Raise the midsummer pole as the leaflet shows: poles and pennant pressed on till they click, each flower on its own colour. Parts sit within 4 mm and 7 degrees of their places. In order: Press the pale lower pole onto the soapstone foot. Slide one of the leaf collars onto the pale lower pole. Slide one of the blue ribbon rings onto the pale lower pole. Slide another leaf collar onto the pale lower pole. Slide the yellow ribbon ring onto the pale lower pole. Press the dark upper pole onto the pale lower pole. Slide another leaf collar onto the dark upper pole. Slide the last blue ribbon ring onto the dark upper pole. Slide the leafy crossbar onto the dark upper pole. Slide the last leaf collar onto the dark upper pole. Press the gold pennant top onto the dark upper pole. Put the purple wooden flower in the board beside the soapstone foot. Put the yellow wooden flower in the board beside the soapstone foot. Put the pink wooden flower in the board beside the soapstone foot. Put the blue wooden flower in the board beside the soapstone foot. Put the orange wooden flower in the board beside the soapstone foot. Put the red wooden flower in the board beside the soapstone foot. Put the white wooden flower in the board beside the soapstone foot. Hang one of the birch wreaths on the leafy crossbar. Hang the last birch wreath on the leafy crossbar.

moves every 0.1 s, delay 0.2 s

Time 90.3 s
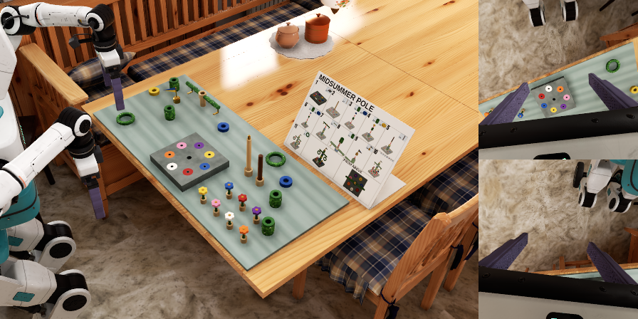C543 R406771504500600500459500591128e364717442 L407752595500600500458500591128e338701620

hold
R500497500 L500497500
R500491500e500491500 L500491500e500491500
R500483500e500482500 L500483500e500482500
R500477500e500478500 L500476500e500478500
R500475500e499477501 L500474500e501479499
R500476500e499478501 L500476500e501479499
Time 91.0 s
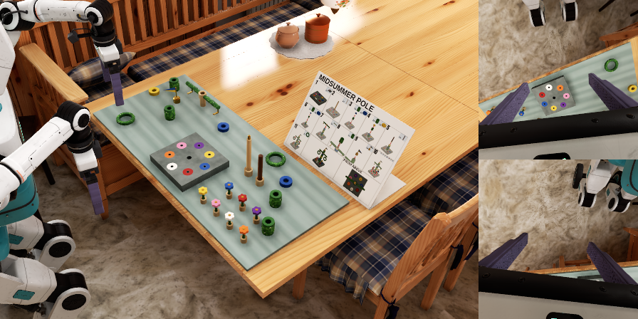C543 R406766504500600500459500591128e364713442 L407746595500600500458500591128e338697620

R500478500e500479500 L500479500e500479500
R500480500e501480499 L500481500e500479500
R500485500e501482499 L500485500e499479502
Re501489499 L500493500e499486502
R500499500
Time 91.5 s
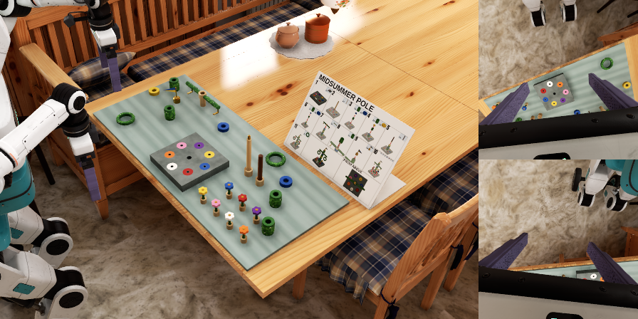C543 R406753504500600500459500591128e364701443 L407734595500600500458500591128e338685620

hold
hold
hold
B501500499
B508500490
B520500475
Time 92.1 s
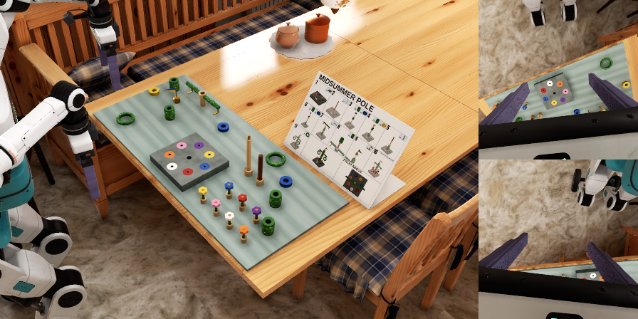C543 R406753504500600500459500591128e364698442 L407733595500600500458500591128e338682620

B529499463
R502501500 L503501500 B529499463
B519499476
B510500497
B513500519
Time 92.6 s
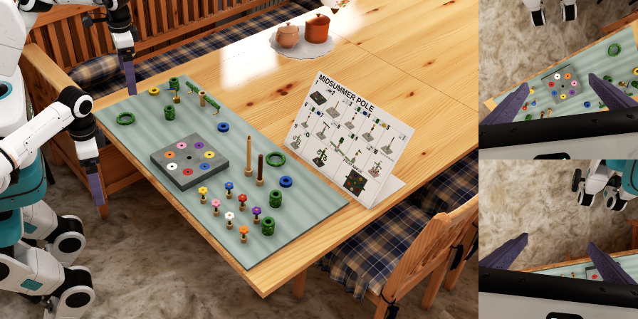C543 R412753498500600500468500595128e364698441 L423733588500600500468500595128e354682621

B526501537
R504501502 L503502503 B539502551
B546502558
R501500502 B546502558
B539502550
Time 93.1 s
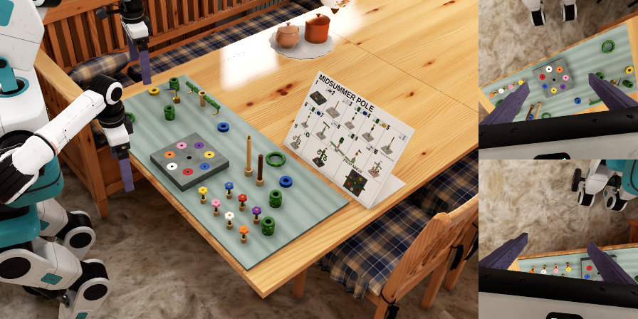C543 R430753514500600500458500591128e384698450 L430733605500600501457500590128e360682628

B527501535
R498499499 B512501517
R497499497 L498498497
hold
R500500499
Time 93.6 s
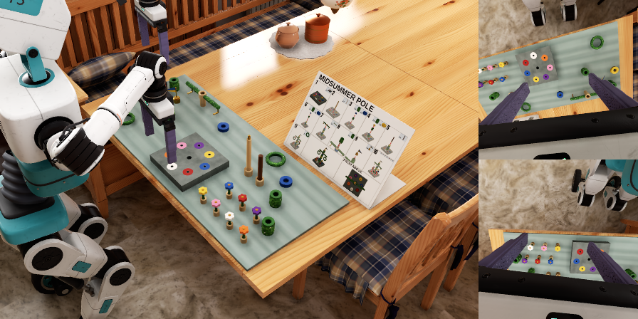C543 R449753536500600500446500584128e417697469 L436733627500600500445500584128e364682641

hold
hold
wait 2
L501501499
L502502497498498499500
L504504494494496498500
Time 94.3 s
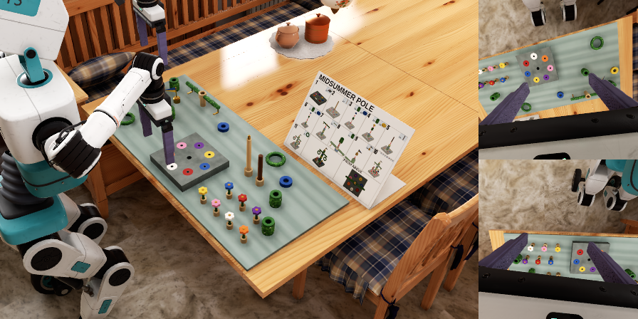C543 R448753535500600500446500584128e416698468 L436733625500600501446500584128e364682641

L507507491491495498500
L510509487488492497500
L513510482484489497500
L514509479481486497500
L516506477478483497500
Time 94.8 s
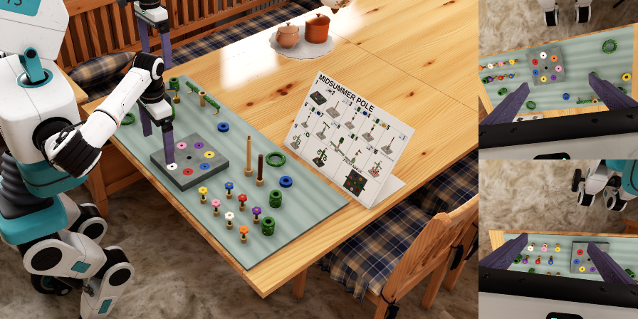C543 R448753535500600500446500584128e416698468 L440736620505599485437515576128e364684647

L517502475474480498500
L519498475471477501500
L521493476468474503500
L522488480465471506500
L524483488462469509500
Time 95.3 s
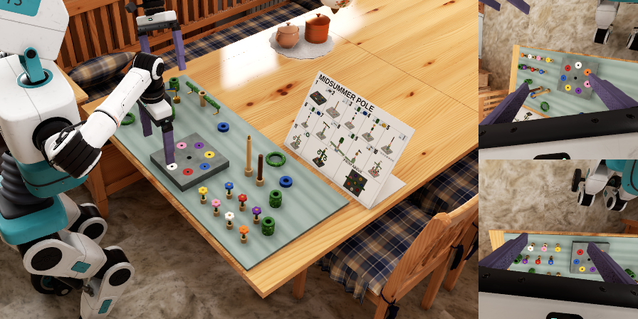C543 R448753535500600500446500584128e416698468 L448738609518585451419541541128e362688658

L526480498459466513500
L528480509457465517500
L528482521456464520500
L527488534455464523500
L524497545453464526500
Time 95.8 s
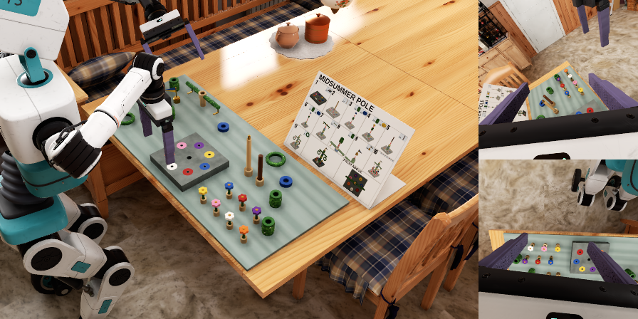C543 R448753535500600500446500584128e416698468 L463728606550538423414515452128e355700678

L520509554452464528500
L515521561451464530500
L508533566449465532500
L499544566447465533500
L490554562447466532500e476533519
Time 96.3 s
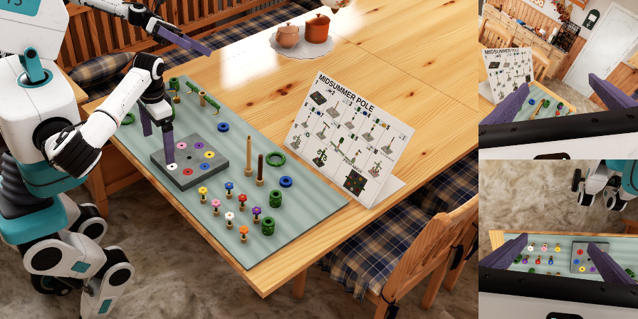C543 R448753535500600500446500584128e416698468 L473730630583513445468432434128e346711690

L481560554450467531500e477530515
L473562546453468530500e476526512
L465564537457469528500e477522509
L460562528461470526500e477519507
L457558520465472525500e479517505
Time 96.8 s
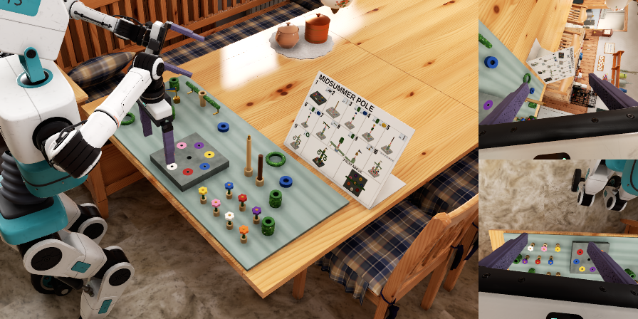C543 R448753535500600500446500584128e416698468 L466759661593533483537411526128e333728699

L455554514469474524500e482514503
L455547508474477522500e481513503
L457540503478479519500e483511502
L460533500482482517500e485509501
L466526499486485515500
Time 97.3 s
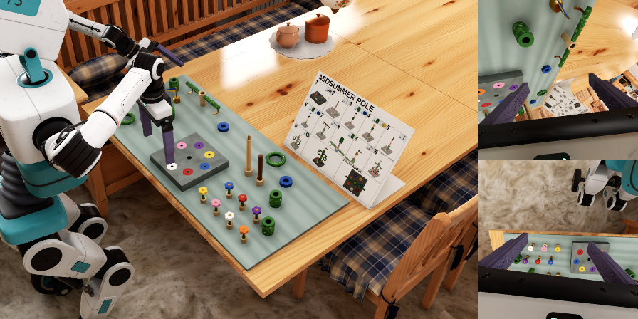C543 R448752535500600500446500584128e416698468 L442790672575566496533468589128e322738702

L473519498489489512500
L480514498492492508500
L487509499496495505500
L494504500499498503500
hold
